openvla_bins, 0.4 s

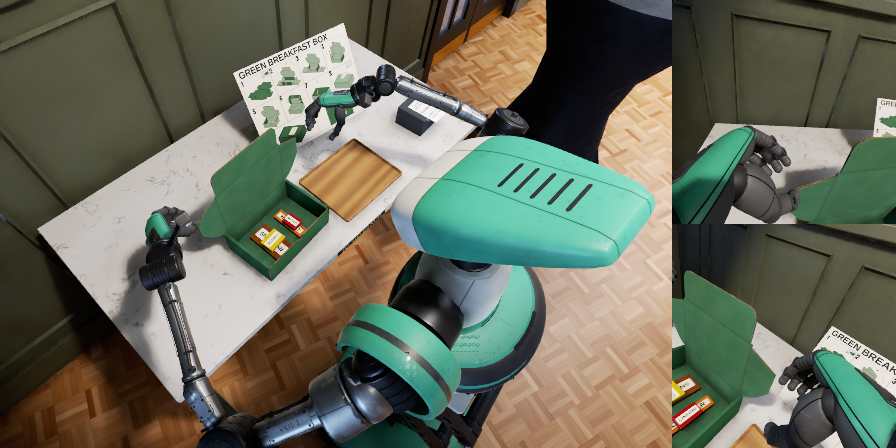R -40 -255 1151, -32 69 65, -90 -43 1, 50, tips 15 14 124, 21 79 126, 4 79 125, -13 80 122, -28 82 109. L -345 -9 973, 28 -17 94, 85 50 -17, 30, tips 15 -25 124, 21 -70 125, 4 -69 125, -13 -70 121, -28 -72 109. Base. Camera 1864, 3 -53 -85

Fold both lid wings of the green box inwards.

110 118 128 84 132 165 131 128 128 128 128 128 128 128 128 128 128 128 128 128 128 128 128 128 128 128 128 128 78 128 128 128 128 128 128 128 128 128 128 128 128 128 128 128 128 128 128
